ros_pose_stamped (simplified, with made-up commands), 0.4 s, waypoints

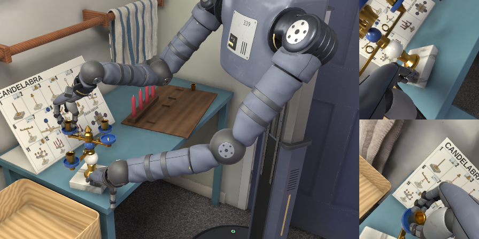R 605 -235 221, 0 0 -100, 71 -70 -1, 18, tips 13 29 124, 24 59 125, 7 65 126, -10 43 56, -22 42 51. L 534 -66 32, 12 -16 -98, -10 98 -17, 96, tips 15 12 123, 21 -106 124, 4 -106 125, -13 -107 122, -28 -104 102. Base. Camera 735 935 882, -36 -79 -49, -91 40 3
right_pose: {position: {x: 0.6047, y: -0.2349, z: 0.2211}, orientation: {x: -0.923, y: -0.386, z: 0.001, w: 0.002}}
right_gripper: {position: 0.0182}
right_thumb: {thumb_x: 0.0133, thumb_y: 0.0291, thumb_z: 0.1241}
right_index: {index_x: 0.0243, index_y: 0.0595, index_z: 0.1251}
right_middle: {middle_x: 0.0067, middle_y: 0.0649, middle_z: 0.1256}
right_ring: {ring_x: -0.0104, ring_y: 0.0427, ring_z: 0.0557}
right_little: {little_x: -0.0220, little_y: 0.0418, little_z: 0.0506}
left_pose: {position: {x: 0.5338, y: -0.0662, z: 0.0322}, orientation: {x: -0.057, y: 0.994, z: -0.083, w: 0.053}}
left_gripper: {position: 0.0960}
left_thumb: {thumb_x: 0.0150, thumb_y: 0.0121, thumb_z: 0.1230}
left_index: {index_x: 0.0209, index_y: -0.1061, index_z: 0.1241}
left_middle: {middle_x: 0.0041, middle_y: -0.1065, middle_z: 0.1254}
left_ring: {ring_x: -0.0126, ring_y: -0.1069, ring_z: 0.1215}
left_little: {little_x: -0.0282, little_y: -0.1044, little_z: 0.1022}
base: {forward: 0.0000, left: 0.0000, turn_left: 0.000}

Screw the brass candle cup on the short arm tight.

right_pose: {position: {x: 0.6041, y: -0.2360, z: 0.2216}, orientation: {x: -0.926, y: -0.379, z: 0.000, w: 0.002}}
right_gripper: {position: 0.0160}
right_thumb: {thumb_x: 0.0135, thumb_y: 0.0283, thumb_z: 0.1240}
right_index: {index_x: 0.0246, index_y: 0.0608, index_z: 0.1252}
right_middle: {middle_x: 0.0047, middle_y: 0.0650, middle_z: 0.1253}
right_ring: {ring_x: -0.0107, ring_y: 0.0429, ring_z: 0.0554}
right_little: {little_x: -0.0213, little_y: 0.0410, little_z: 0.0511}
left_pose: {position: {x: 0.5329, y: -0.0656, z: 0.0292}, orientation: {x: -0.057, y: 0.994, z: -0.076, w: 0.052}}
left_gripper: {position: 0.0959}
left_thumb: {thumb_x: 0.0150, thumb_y: 0.0120, thumb_z: 0.1231}
left_index: {index_x: 0.0208, index_y: -0.1051, index_z: 0.1239}
left_middle: {middle_x: 0.0040, middle_y: -0.1037, middle_z: 0.1259}
base: {forward: 0.0000, left: -0.0001, turn_left: 0.000}
